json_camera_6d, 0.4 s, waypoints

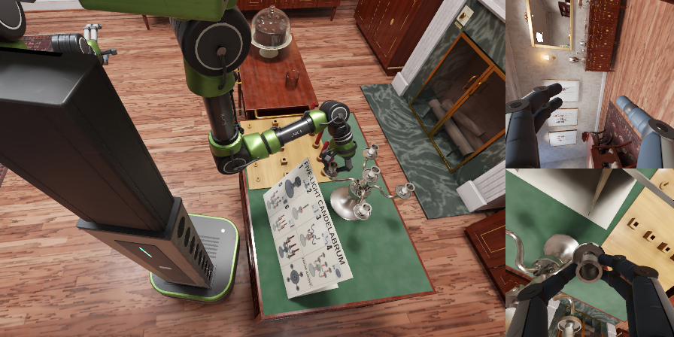R 300 -10 961, 0 53 85, -72 -59 37, 24, tips 0 -23 144, 12 21 146, -12 15 146. L -573 -481 976, -13 -73 67, -1 67 74, 80, tips 0 49 146, 12 -48 147, -12 -48 147. Base. Camera 1817, 2 -53 -85
{"right": {"position": [0.300, -0.010, 0.961], "rotation": [-0.695, 0.606, -0.386, -0.719, -0.589, 0.369], "gripper": 0.024, "thumb": [0.000, -0.023, 0.144], "index": [0.012, 0.021, 0.146], "middle": [-0.012, 0.015, 0.146]}, "left": {"position": [-0.573, -0.481, 0.976], "rotation": [0.992, -0.088, 0.089, -0.006, 0.673, 0.739], "gripper": 0.080, "thumb": [0.000, 0.049, 0.146], "index": [0.012, -0.048, 0.147], "middle": [-0.012, -0.048, 0.147]}, "base": [0.000, 0.000, 0.000]}

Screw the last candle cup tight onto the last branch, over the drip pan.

{"right": {"position": [0.302, -0.011, 0.959], "rotation": [-0.394, 0.779, -0.488, -0.919, -0.324, 0.223], "gripper": 0.004, "thumb": [0.000, -0.002, 0.136], "index": [0.012, 0.004, 0.140], "middle": [-0.012, -0.002, 0.139]}, "left": {"position": [-0.573, -0.481, 0.976], "rotation": [0.992, -0.089, 0.088, -0.005, 0.673, 0.739], "gripper": 0.080, "thumb": [0.000, 0.049, 0.146], "index": [0.012, -0.048, 0.146], "middle": [-0.012, -0.048, 0.146]}, "base": [0.000, 0.000, 0.000]}
